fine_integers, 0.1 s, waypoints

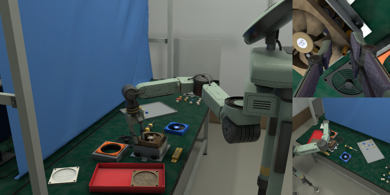R 701 -143 93, -12 -11 -99, 71 69 -16, 28. Base. Camera 240 1002 712, 32 -89 -31, -94 -34 -2
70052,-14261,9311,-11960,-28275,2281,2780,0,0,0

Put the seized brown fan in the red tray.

70050,-14263,10411,-11872,-28291,2210,2220,53,-14,1
